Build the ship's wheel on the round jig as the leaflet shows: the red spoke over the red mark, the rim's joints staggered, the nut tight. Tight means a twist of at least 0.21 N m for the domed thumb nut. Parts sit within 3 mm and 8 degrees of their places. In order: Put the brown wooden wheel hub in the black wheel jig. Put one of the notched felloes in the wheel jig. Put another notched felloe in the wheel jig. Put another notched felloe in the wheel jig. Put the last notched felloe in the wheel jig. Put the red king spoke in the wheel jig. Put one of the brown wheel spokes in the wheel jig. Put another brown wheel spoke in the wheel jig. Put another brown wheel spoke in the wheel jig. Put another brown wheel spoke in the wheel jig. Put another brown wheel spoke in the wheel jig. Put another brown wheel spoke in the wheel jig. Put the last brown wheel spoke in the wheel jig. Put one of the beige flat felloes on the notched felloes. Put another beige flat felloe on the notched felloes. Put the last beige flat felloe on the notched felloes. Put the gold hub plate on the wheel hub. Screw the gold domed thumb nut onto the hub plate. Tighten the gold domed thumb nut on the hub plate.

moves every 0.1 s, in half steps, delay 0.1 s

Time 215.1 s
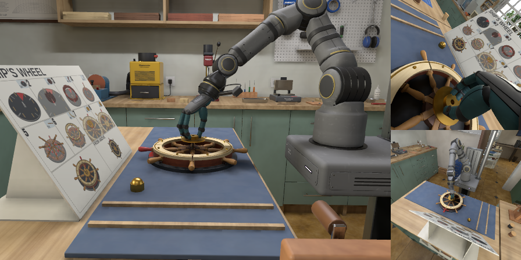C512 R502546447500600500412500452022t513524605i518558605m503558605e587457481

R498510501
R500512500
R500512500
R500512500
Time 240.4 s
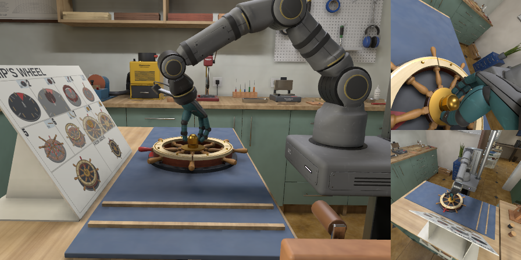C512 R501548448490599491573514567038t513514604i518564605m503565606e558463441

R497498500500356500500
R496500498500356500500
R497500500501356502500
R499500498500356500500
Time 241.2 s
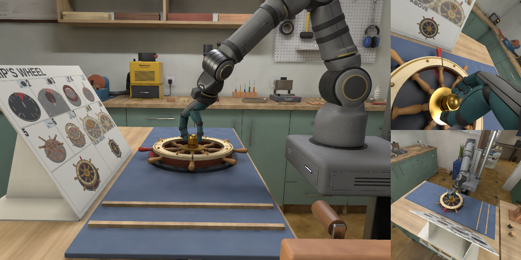C512 R501548447511599491426514566038t513514604i517564605m503565606e578449445

R498500501498394501500
R498500501500398500500
R498502501500396500500e498516591
R498500501497386500500
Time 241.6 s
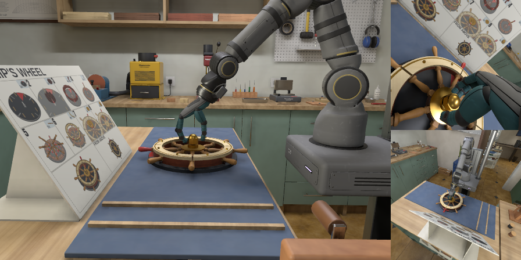C512 R502548447515599500401515507038t513514604i517564605m503565606e581449451

R497496500496374501500
R497492500494364502500
R497492500496360501500
R500494503496358501500
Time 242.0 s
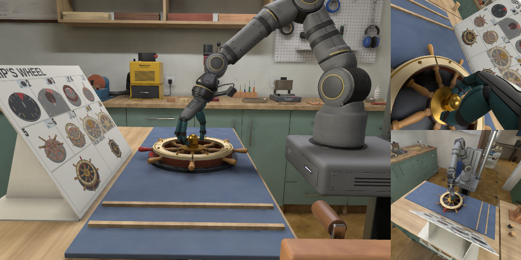C512 R502549447510599511427515433038t513514604i517564605m503565606e578459478

R502496503496356498500
R502498503498356497500
R502500503499356498500
R502502503500356497500
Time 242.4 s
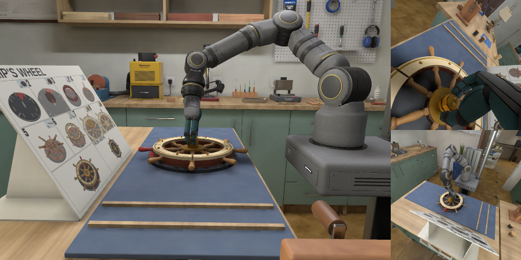C512 R501548448500599514491514401038t513514604i517564605m503565606e571471487

R502502503500356497500
R501500502500356497500
R501498502500368497500
R501498502500408497500
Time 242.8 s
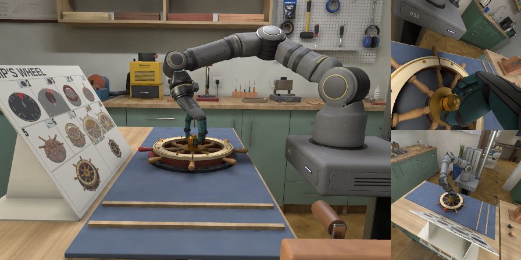C512 R501548448489599509575514436038t513514604i517564605m503565606e556482482

R501498502502452499500
hold
hold
hold
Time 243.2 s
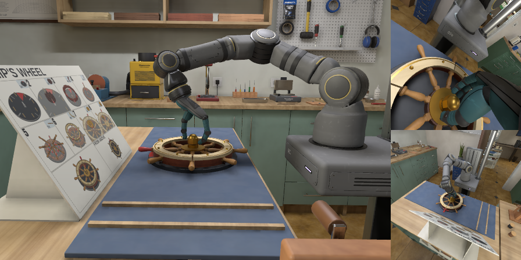C512 R501548448487599505591514461038t513514604i517564605m503565606e554483480

Rt500504500i500497500m500496500
Rt500506500i500495500m500494500
Ri500495500m500494500
Rt500505500i500495500m500494500
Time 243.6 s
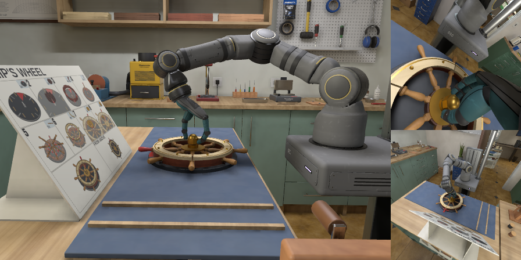C512 R501548448487599506591514461029t513519605i517560605m503560606e554483480

R500500500t500504500i500495500m500494500
Rt500504500i500495500m500499499
Rt500504499i500498499m500498498
Rt500510497i500495498m501496498
Rt501512497i500493498m501494499
Rt501509498i500494499m500495499
R500498500500510500500t501509498i500494499
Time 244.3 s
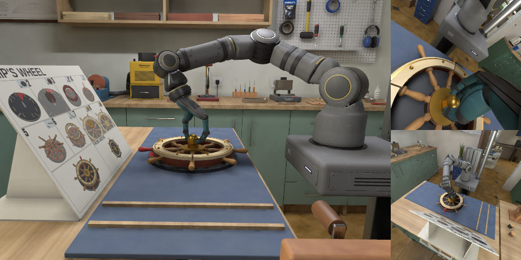C512 R501548448487599506591514461024t513521604i518558605m504558605e554483480

R500500500500552500500e515498521
R499500498500596500500
R499500498500630500500
R499498498498642501500t501511497i499493498
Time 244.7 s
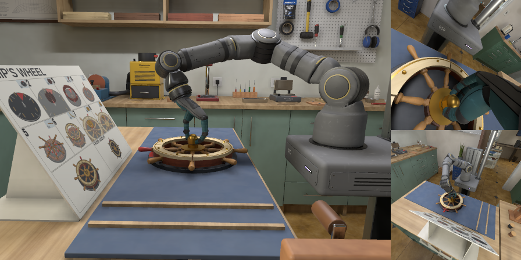C512 R501548448489599509580514441023t513521604i518557605m503557605e556482482

R499498498498646501500t501513497i499492498m501495498
R497498500498646501500t502514496i499491497m501494498
R496498498498646501500
R496500501498646501500
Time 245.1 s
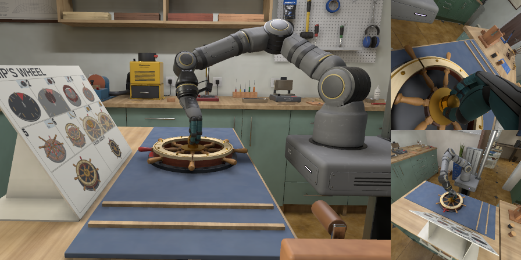C512 R501548447500599515500515401023t512521604i518557605m503557605e571470487

R496500501498646501500
R497500502500644500500
R497500502500640500500
R498500504500634500500
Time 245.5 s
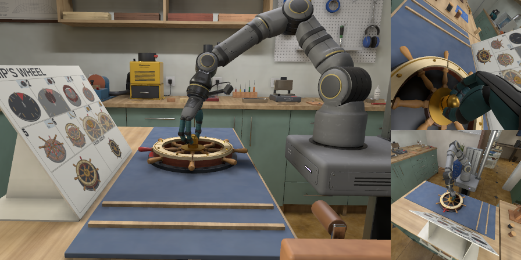C512 R501548447511599510426515435023t512521604i518557605m504557605e579455472

R498500504501624502500
R500498503500614503500
R500498503500608503500
R500498503500608503500
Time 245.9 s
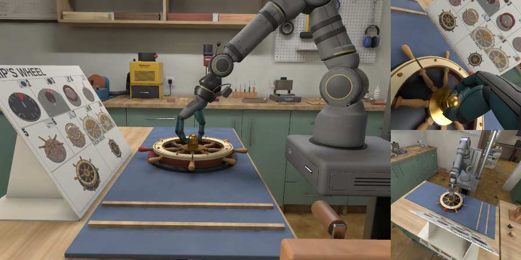C512 R501549447515599500401515500023t512522604i518557605m504557605e581449452

R498498504500610500500t504514496i499491498
R498498504502616499500
R499498506503628500500e463516473
R501498504504638499500
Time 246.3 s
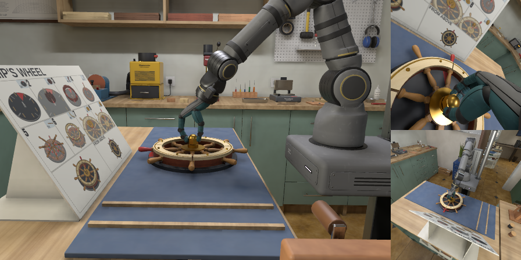C512 R501548447512599490422515560023t513522604i518557605m503557605e578450444

R501498504503642500500
R502498503502644499500
R502498503502644499500
R502500503500644497500
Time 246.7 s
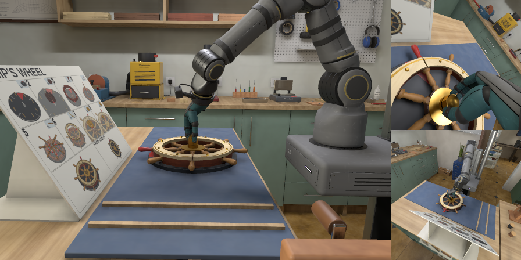C512 R501548448500599485491515599023t514521604i518557605m503557605e568455440

R503500500500644497500
R503498500500644497500
R503498500500646497500
R503498500499620498500
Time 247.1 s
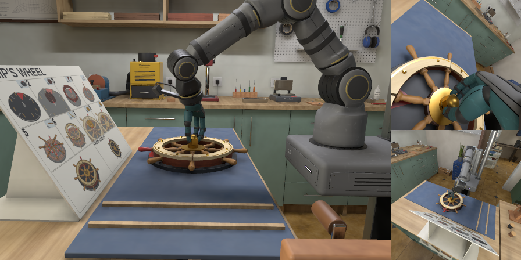C512 R501548448491599489560514579023t514521604i518557605m503557605e560461439

R500498500499574498500
hold
hold
hold
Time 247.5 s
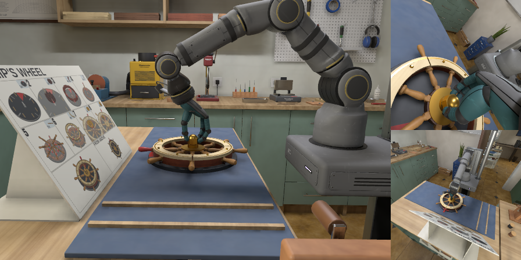C512 R501548448487599495592514537023t514521604i518557605m503557605e555466440

R501498502500500500500
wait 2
Rt501511498i500493499m500496499
Rt500504500i500498500m500499500
Rt500499500i500501500m500501500
R498500501i500501500m500501500
R498500501t500499500i500502500m500502500
Rt500498500i500502500m500503500
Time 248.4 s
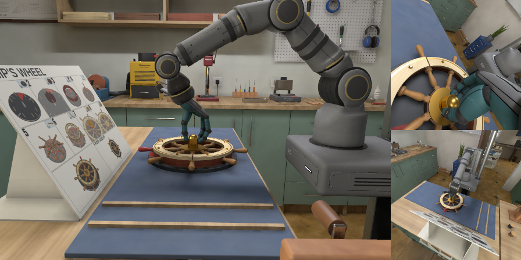C512 R501548448487599495592514537027t513519604i518559605m503558606e555466440

Rt500495500i500506500m500507500
hold
Ri500503500
Rm500501500
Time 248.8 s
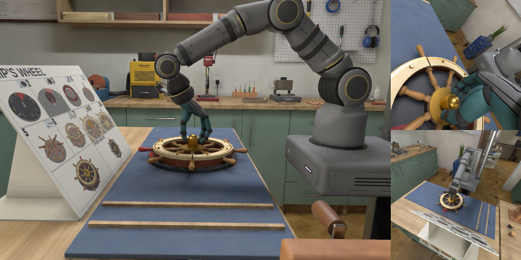C512 R501548448487599495592514537037t513515604i518564606m503565606e555466440

R501500502500492500500
R500498503500452500500
R498498501500406500500
R497498502500372500500
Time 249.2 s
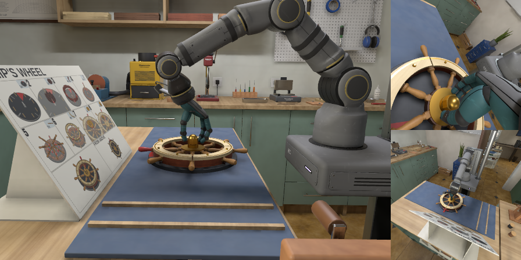C512 R501548448488599493586514549037t513515604i518564606m503565606e555465440

R497498500500358500500e553454501
R496498501500356500500
R497498500500354500500
R496498498501354502500
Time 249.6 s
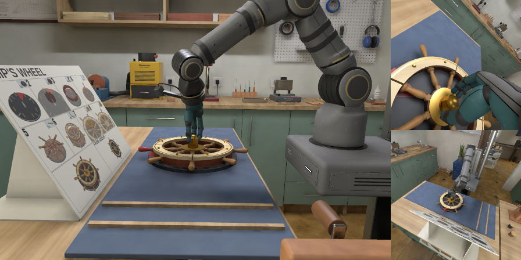C512 R500548448498599486513514598037t513515604i518564606m503565606e566456440

R498500497501354502500
R498500497500356500500
R500500497500358500500
R500498497500368500500
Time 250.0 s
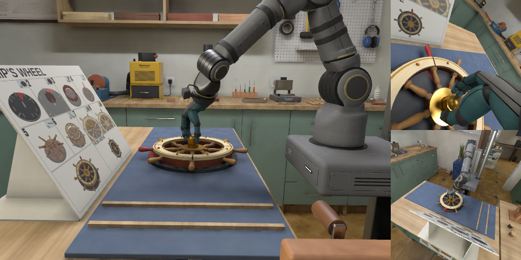C512 R501549447509599488443514581037t513515604i518564606m503565606e574451442

R502498499501380502500
R500498500498390501500
R498500501498396501500
R498500504498402501500
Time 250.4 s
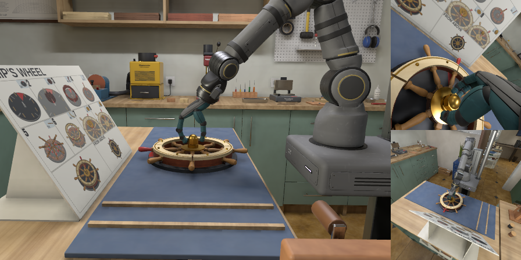C512 R501549447515599498402515516037t513515604i518564606m503565606e581449449

R498500501500398500500
R500498500497384500500e491534626
R499496498497368500500
R498494501494358499500
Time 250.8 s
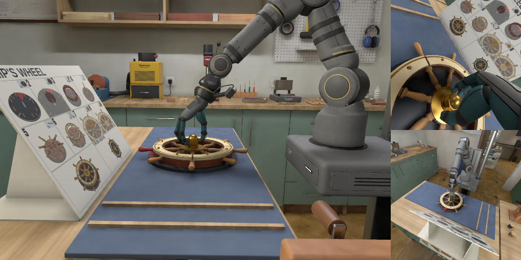C512 R502549447514599508409516462037t513515604i518564606m503565606e580450460

R498492501496356501500
R501496502494356499500
R501498502496356498500
R502500503498354497500
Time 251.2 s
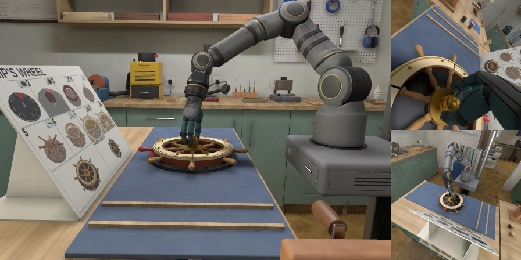C512 R502548447504599514468515406037t513515604i518564606m503565606e575463482

R501500504499354498500
R502500503499354498500
R502500503500354497500
R502500503500354497500
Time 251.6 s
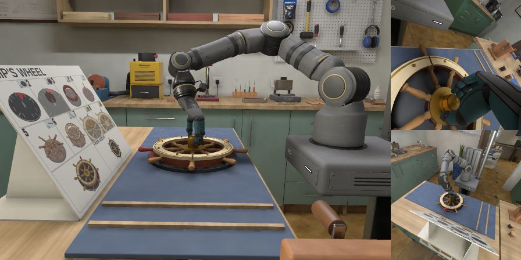C512 R501548448491599511559514420037t513515604i518564606m503565606e560479484

R500498503500372497500
R500498503500416497500
hold
hold
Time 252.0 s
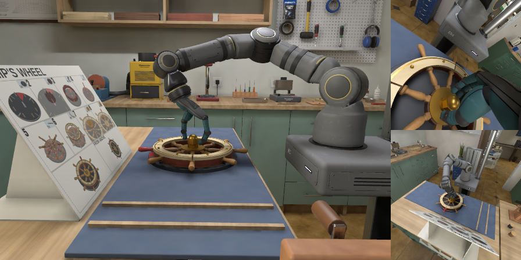C512 R501548448487599504592514464037t513515604i518564606m503565606e554482479

hold
hold
Rt499505500i500495500m500495500
Rm500494500
Rt500505500i500494500m500494500
